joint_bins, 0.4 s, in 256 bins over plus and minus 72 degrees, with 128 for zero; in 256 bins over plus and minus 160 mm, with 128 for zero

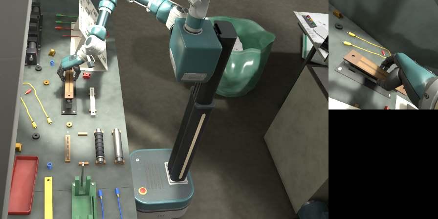R joints 96 43 -120 114 -141 59 -87, 544 -111 106, 3 -1 -100, 100 -1 3, 32, tips 15 22 124, 23 69 125, 6 69 125, -10 40 59, -21 40 54. Torso joints 744. Base. Camera 574 1259 1389, -25 -65 -72, -97 18 18

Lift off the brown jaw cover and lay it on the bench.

128 125 131 146 127 150 146 45 127 129 127 128 128 128 128 128 128 128 129 126 128 129 127 128 128 128 128
